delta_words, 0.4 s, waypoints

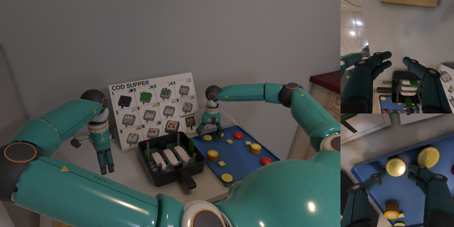R 189 690 921, 0 100 0, 99 0 16, 47, tips 0 -33 145, 12 32 146, -12 31 147. L -208 548 578, 1 100 0, -40 0 92, 24, tips 0 20 145, 12 -20 147, -12 -20 146. Base. Camera 712, 0 52 86, 100 0 0

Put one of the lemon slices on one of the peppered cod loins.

R right 0 close 15t500508500i500493500m500492500 L right 0 open 1t500500500i500500500m500501500 B500500500
